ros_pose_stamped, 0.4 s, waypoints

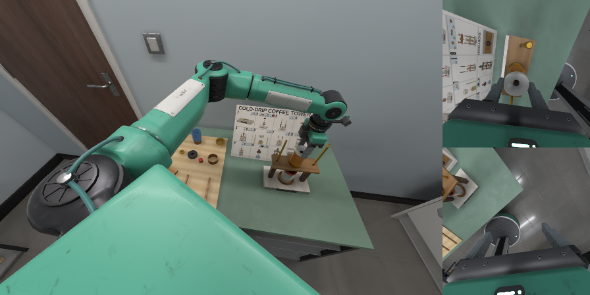R 487 -313 1148, 0 0 -100, 0 -100 0, 110. L 640 34 996, 0 -1 -100, -86 -50 1, 54. Base. Head 38 49. Camera 117 47 1474, 51 41 -76, 62 -78 0
right_pose: {position: {x: 0.4867, y: -0.3126, z: 1.1480}, orientation: {x: -1.000, y: 0.000, z: 0.001, w: 0.001}}
right_gripper: {position: 0.1100}
left_pose: {position: {x: 0.6396, y: 0.0340, z: 0.9959}, orientation: {x: 0.867, y: -0.498, z: 0.001, w: 0.004}}
left_gripper: {position: 0.0536}
base: {forward: 0.0000, left: 0.0000, turn_left: 0.000}
head: {pan: 0.668, tilt: 0.854}

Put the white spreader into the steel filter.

right_pose: {position: {x: 0.4869, y: -0.3129, z: 1.1478}, orientation: {x: -1.000, y: 0.000, z: 0.001, w: 0.000}}
left_pose: {position: {x: 0.6396, y: 0.0337, z: 0.9859}, orientation: {x: 0.867, y: -0.499, z: 0.001, w: 0.004}}
left_gripper: {position: 0.0488}
base: {forward: -0.0001, left: 0.0000, turn_left: 0.000}
